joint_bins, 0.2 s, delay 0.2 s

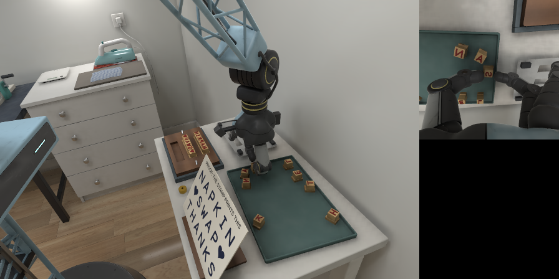R joints 19 51 41 104 -45 42 -50, 703 139 29, 0 4 -100, -11 99 4, 18, tips 0 -22 158, 30 124 157, 0 20 160, -30 125 157. Torso joints 487. Base. Camera 583 -400 502, 1 82 -57, 99 -9 -12

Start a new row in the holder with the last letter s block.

128 128 128 128 128 128 128 13 128 127 127 128 128 128 128 128 127 128 128 128 128 128 128 128
